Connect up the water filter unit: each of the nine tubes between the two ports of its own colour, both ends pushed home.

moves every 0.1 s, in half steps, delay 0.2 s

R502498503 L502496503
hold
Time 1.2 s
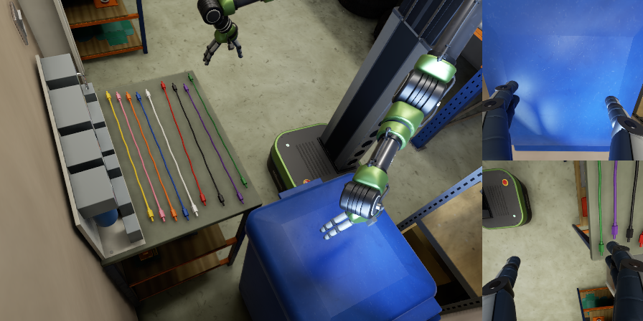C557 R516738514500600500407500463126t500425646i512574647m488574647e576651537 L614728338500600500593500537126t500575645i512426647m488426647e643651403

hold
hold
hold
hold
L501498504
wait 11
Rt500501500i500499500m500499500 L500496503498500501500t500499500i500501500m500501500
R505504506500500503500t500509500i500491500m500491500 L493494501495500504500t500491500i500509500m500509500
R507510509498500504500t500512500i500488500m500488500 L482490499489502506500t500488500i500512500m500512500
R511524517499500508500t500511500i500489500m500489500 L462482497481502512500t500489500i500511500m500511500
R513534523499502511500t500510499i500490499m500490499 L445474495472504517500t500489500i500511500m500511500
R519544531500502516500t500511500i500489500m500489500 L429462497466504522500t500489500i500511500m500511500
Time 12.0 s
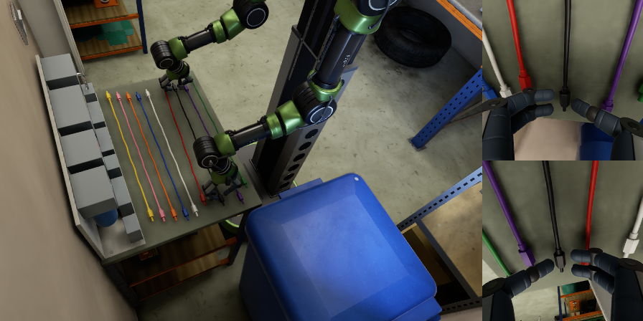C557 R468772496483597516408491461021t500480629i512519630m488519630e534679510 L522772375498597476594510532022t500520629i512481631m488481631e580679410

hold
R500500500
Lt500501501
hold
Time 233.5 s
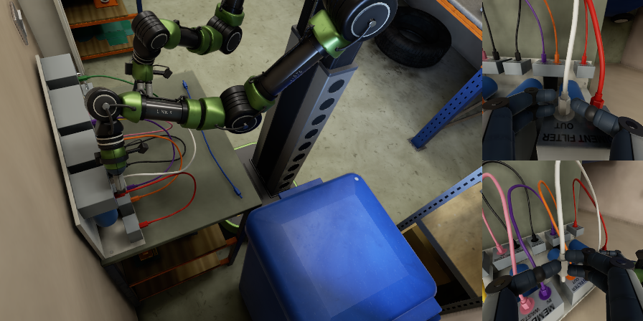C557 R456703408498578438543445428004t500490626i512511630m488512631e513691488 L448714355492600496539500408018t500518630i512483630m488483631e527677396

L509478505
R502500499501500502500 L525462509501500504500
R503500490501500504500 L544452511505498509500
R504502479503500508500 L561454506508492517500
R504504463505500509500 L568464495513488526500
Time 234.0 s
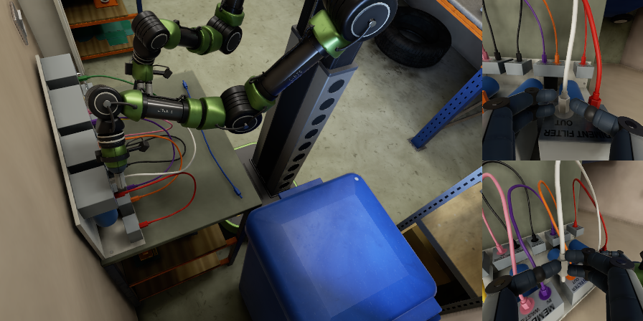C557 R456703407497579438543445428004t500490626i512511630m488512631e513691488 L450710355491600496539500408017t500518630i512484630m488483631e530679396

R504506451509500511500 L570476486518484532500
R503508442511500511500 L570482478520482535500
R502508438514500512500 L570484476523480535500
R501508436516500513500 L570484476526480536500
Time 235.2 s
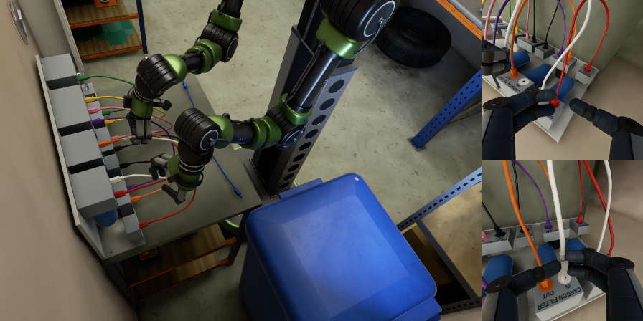C557 R455708382483589457551470419004t500490626i512511630m488512631e509680464 L481700347441579517550553431017t500518630i512484630m488483631e563692396

R480518488525500490500
R485512494523500490500
R490508497518500494500
hold
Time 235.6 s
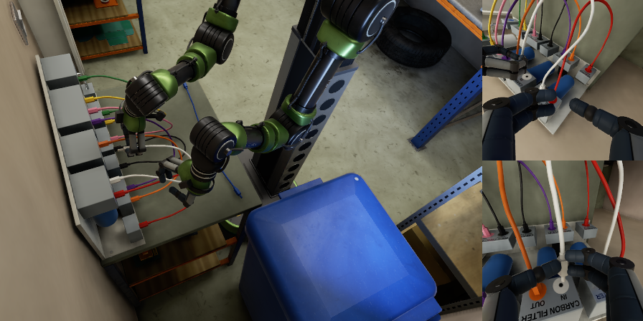C557 R452712377488595471550481415004t500490626i512511630m488512631e504672454 L483699346438576519550557435017t500518630i512484630m488483631e564692396

hold
R502498503502500499500
hold
R500498503
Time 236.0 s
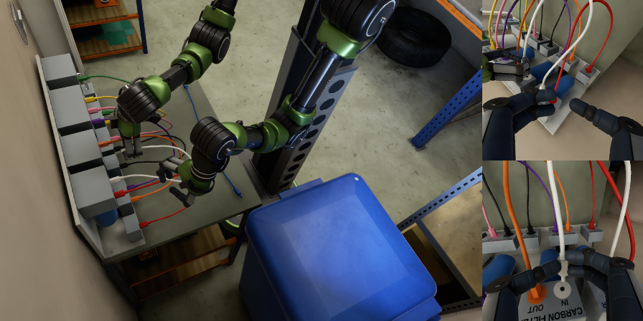C557 R451713377490597478549485414004t500490626i512511630m488512631e503670452 L483699346438576519550557435017t500518630i512484630m488483631e564692396

hold
hold
hold
hold
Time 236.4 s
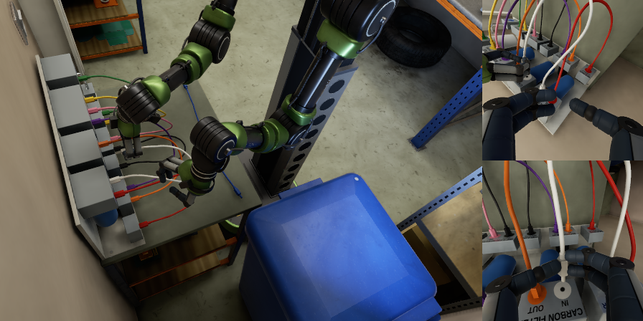C557 R451713377490597478549485414004t500490626i512511630m488512631e503670452 L483699346438576519550557435017t500518630i512484630m488483631e564692396

hold
R502498503
R502496506 L502496506
hold
hold
L501498504
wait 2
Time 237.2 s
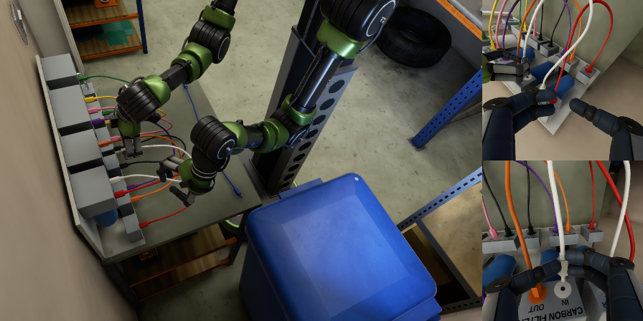C557 R451713377490597478549485414004t500490626i512511630m488512631e503670452 L483699346438576519550557435017t500518630i512484630m488483631e564692396

R486500496
R471500489504500499500
R463500486512500496500
R466500486519500492500
R476498489521500491500
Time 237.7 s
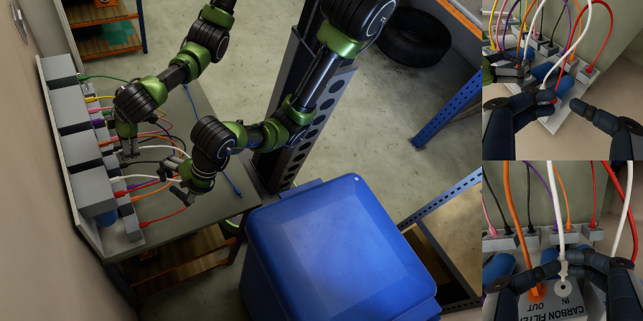C557 R448713376491598480549487414004t500490626i512511630m488512631e500666449 L484699347438576519550557435017t500518630i512484630m488483631e564692396

R482498494520500490500
R488500497
R488502497508500497500
R488502497
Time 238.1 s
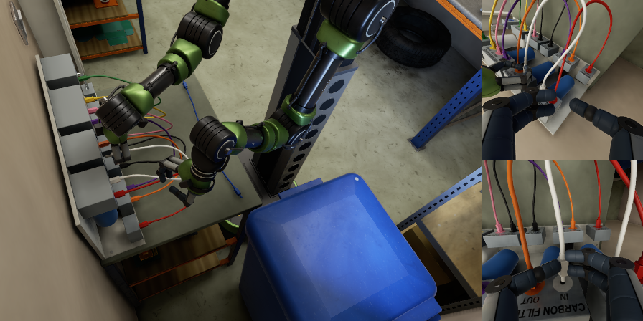C557 R444714374496599491549494413004t500490626i512511630m488512631e495656441 L483699346438576519550557435017t500518630i512484630m488483631e564692396

R488500497
R490498497
hold
hold
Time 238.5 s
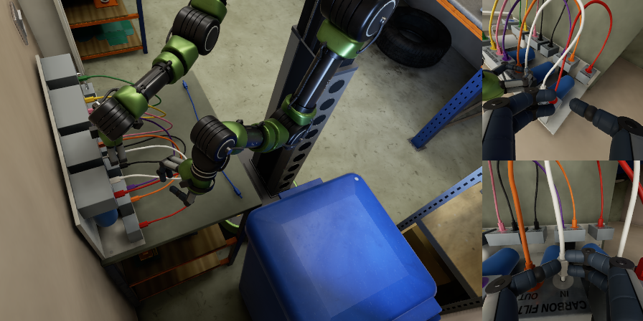C557 R442714373496600492549495413004t500490626i512511630m488512631e493651439 L483699347438576519550557435017t500518630i512484630m488483631e564692396

Rt500516489i500484490m500483489
Rt500518486i500483488m500481487
Rt500520484i500481487m500479485
hold
hold
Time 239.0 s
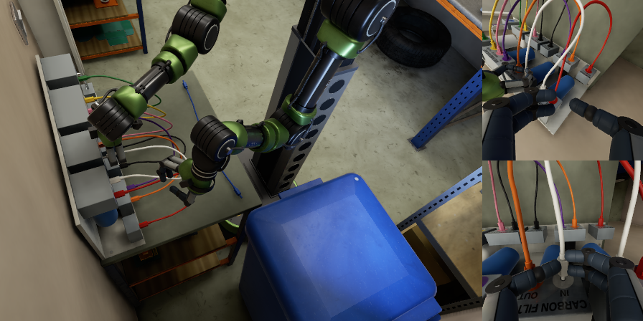C557 R442714373496600492549495413004t500490626i512511630m488512631e493651439 L484699347438576519550557435017t500518630i512484630m488483631e564692396

R494496499
R489496499
R485494497
R485494497
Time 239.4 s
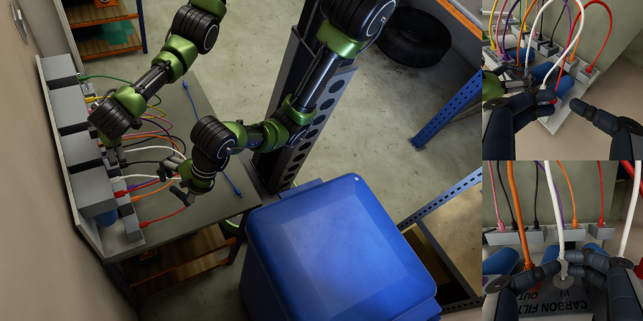C557 R442714373496600492549495413004t500490626i512510630m488512631e493650438 L483699347438576519550557435017t500518630i512484630m488483631e564692396

R485494497
R482492496
R479492496
R479492496
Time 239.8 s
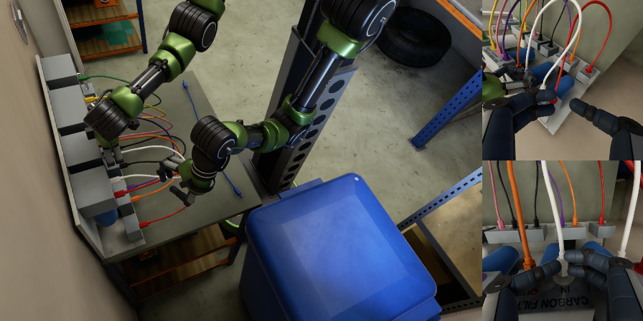C557 R440714372496600493549495413004t500490626i512510630m488512632e491647437 L484699347438576519550557435017t500518630i512484630m488483631e564692396

hold
hold
R482492496497500502500
hold
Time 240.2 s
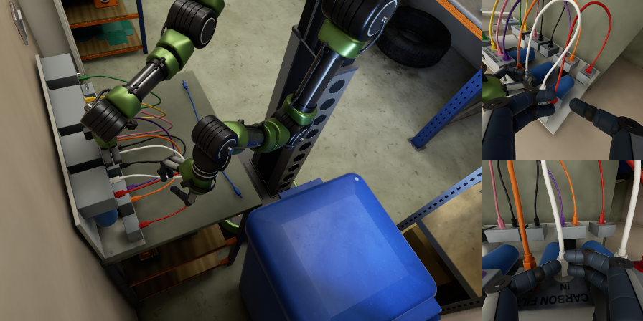C557 R440714372497600493549495413004t500490626i512510630m488512632e490644435 L484699347438576519550557435017t500518630i512484630m488483631e564692396

hold
hold
R488494497
R493494501
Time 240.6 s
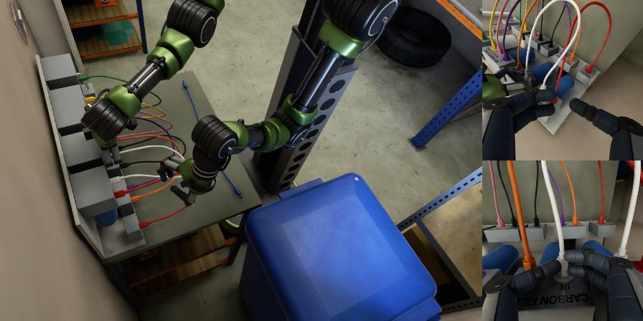C557 R440714372497600493549495413004t500490626i512510630m488512632e490644436 L484699347438576519550557435017t500518630i512484630m488483631e564692396

R500496503
R505496503
hold
R505496503
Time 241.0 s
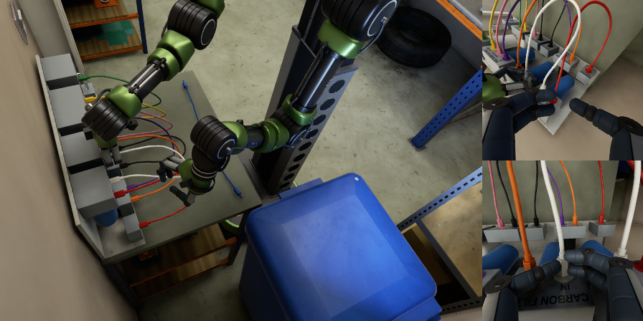C557 R440714372497600492549495413004t500490626i512510630m488512632e491647437 L483699346438576519550557435017t500518630i512484630m488483631e564692396

hold
hold
hold
hold
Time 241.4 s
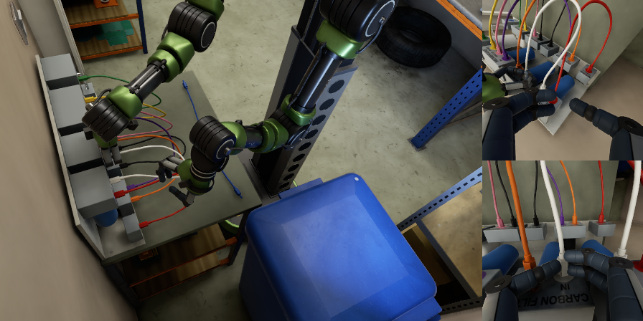C557 R440714372496600492549495413004t500490626i512510630m488512632e492648437 L483699346438576519550557435017t500518630i512484630m488483631e564692396

Rt500518486i500484489m500481486
Rt500509495i500492495m500490493
Rt500497501i500502499m500500497
Rt500493504i500506501m500505499
Rt500492504i500507501
Rt500492503
Ri500503500
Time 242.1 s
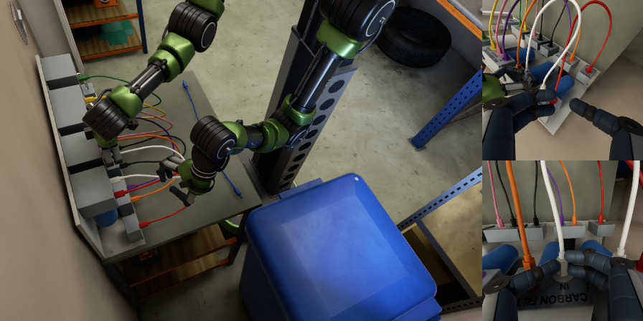C557 R440714372496600492549495413010t500486628i512513630m488514630e492648437 L484699346438576519550557435017t500518630i512484630m488483631e564692396

Rt500499500i500501500
R501498504t500502500
hold
hold
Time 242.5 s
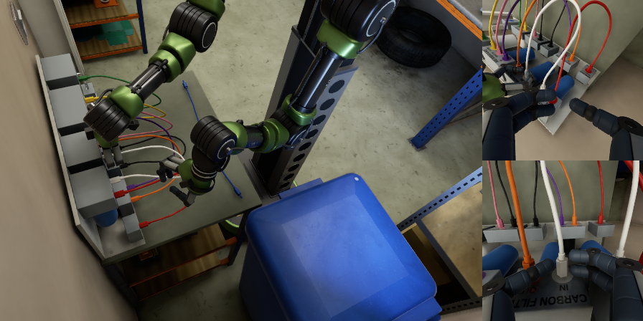C557 R440714372496600492549495413019t500480630i512517630m488517631e492648437 L483699346438576519550557435017t500518630i512484630m488483631e564692396

hold
R504490505498500501500 L504498505500498500500
R506478508492500503500 L505496506498494501500
R511468511485500507500 L510496510500490503500
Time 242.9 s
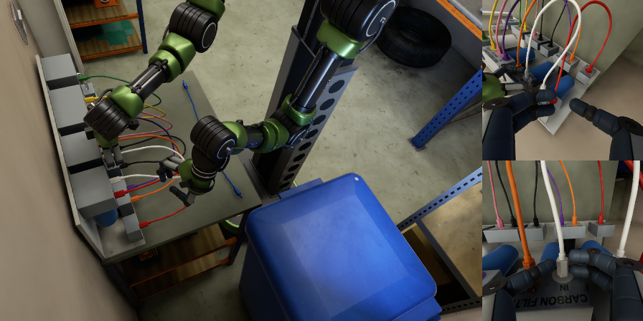C557 R440714372496600492549495413017t500482630i512517630m488517631e492649438 L484699346438576519550557435017t500518630i512484630m488483631e564692396

R518468516479500512500 L513494513498486504500
R525472521473500514500 L518492516497482505500
R527474525470502516500 L523492520495478507500
R528476536464504516500 L527492522496476508500
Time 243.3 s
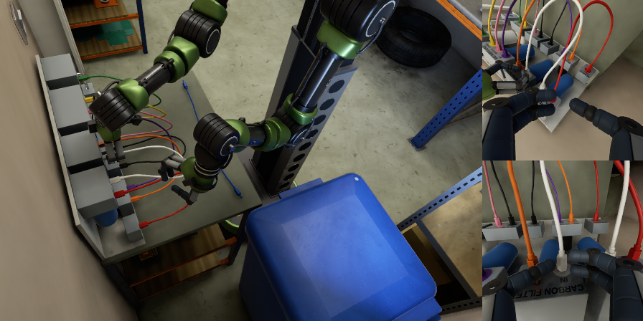C557 R442709373491598482549489414017t500482630i512517630m488517631e496660445 L485698348436575514553558438017t500518630i512484630m488483631e567693399

R530478548461510515500 L529496523498474507500
R532478566458516515500 L533498525498472507500
R533478581457520513500 L535500528498472504500
R536476594459524512500 L540504532500472503500
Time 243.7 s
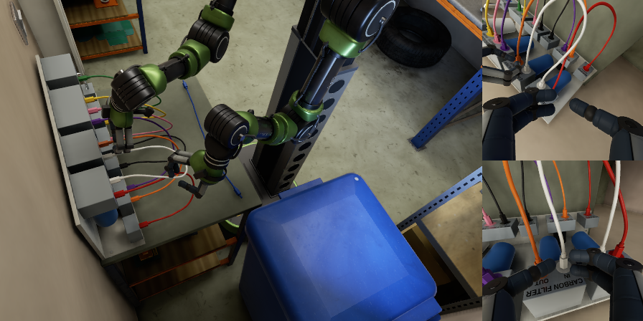C557 R446706379482591463547475415017t500482630i512517630m488517631e504675458 L489698350431573503559559445017t500518630i512484630m488483631e573694405

R536476601457524511500 L544508534500472503500
R539474604459526509500 L548514536501470502500
R540474609459528509500 L552518538503470500500
R540476616462532507500 L555520538504470499500
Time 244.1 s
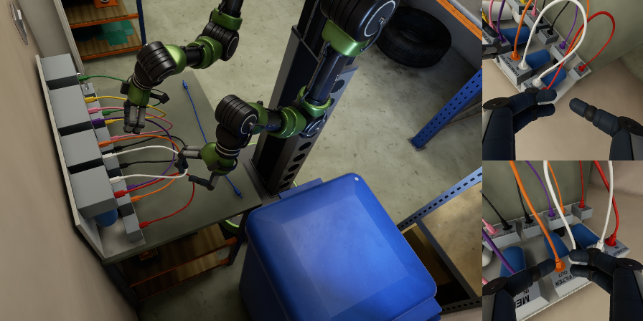C557 R452702394470579446538458417017t500482630i512517630m488517631e513687478 L496699355431572492566560455017t500518630i512484630m488483631e581694411

R541482626465534504500 L559524540506472498500
R540492634473536501500 L562528543508474497500
R536504640482538496500 L565532543509474495500
R530516642491538495500 L565534543509474495500
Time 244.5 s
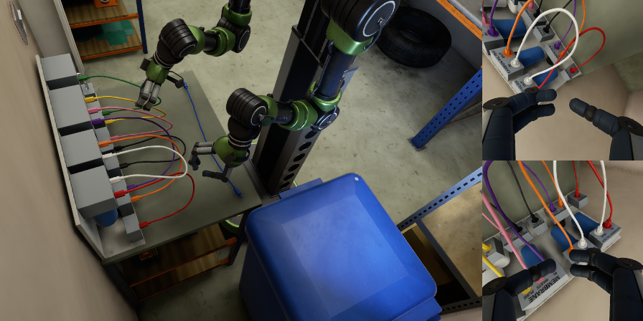C557 R457699413458566438525443422017t500482630i512517630m488517631e524694498 L505703361433572483573560468017t500518630i512484630m488483631e592693418

R524526641495538494500 L565534543509474495500
R520534639499538493500 L565536543511474494500
R518538639503538490500 L565536543511474494500
R516538637504536489500 L565536540511474494500
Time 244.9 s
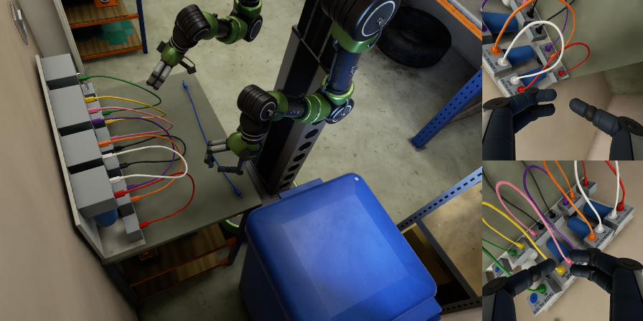C557 R461702435447565445507439421017t500482630i512517630m488517631e535694516 L515708368438575478578560482017t500518630i512484630m488483631e603690425

R516540637506536488500 L562538537511474494500
R516540637507536487500 L558540531509472493500
R516542637510538487500 L553542525509472493500
R518542636510538487500 L545546515509472493500
